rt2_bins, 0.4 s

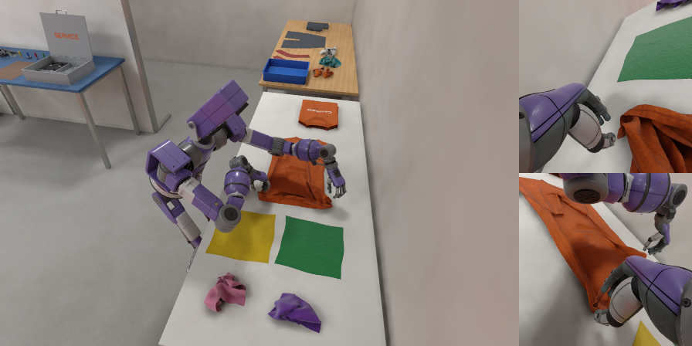R 293 159 866, 0 0 -100, 66 75 0, 32, tips 15 23 124, 21 70 125, 4 71 125, -13 71 121. L 630 335 864, 1 0 -100, -90 44 0, 23, tips 15 -30 123, 21 -67 125, 4 -68 125, -13 -70 121. Base. Camera 891 -806 1956, -40 64 -66, 84 54 2

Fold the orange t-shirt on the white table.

0 127 128 109 128 128 121 170 128 128 128 128 128 128 128 128 128 128 128 128 126 130 105 128 128 110 176 128 128 128 128 128 128 128 127 128 128 128 128 128 128 128
